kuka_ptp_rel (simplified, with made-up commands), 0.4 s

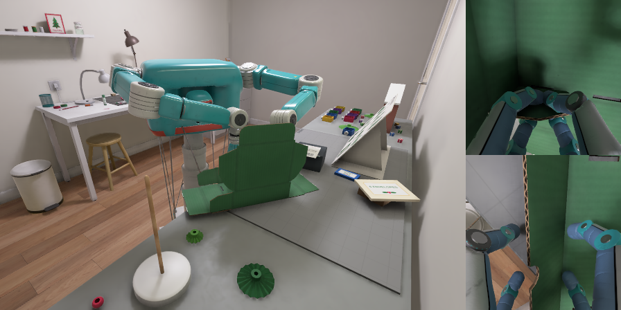R joints 91 13 -88 86 -97 70 -39, 405 70 28, 8 9 -99, 66 -75 -2, 70, tips 0 -42 123, 42 0 123, 0 41 123, -42 0 123. L joints 79 45 -81 91 -105 68 -72, 542 160 41, 24 -6 -97, -72 -69 -13, 1, tips 0 7 122, 7 0 122, 0 -7 122, -7 0 123. Torso joints 384. Base. Camera 1085 -283 464, -82 38 -43, 42 91 2

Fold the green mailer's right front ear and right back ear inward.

R: PTP_REL {A1 3.71, A2 5.53, A3 3.75, A4 4.22, A5 6.21, A6 4.92, A7 -8.24}
R: GRIP(70.1)
L: PTP_REL {A1 -0.16, A2 0.06, A3 -0.06, A4 0.03, A5 -0.12, A6 -0.13, A7 -0.02}
L: GRIP(0.0)
